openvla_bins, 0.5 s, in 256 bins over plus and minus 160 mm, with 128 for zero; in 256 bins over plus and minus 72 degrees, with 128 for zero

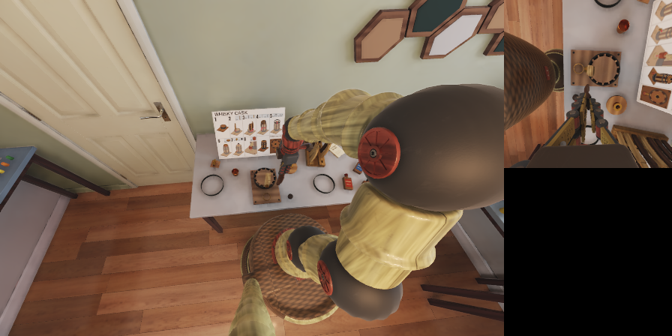R 147 8 795, 1 49 87, -18 -86 49, 6. Base. Camera 941, 0 -50 -87

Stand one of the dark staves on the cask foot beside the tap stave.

114 136 124 128 112 102 0 128 128 128
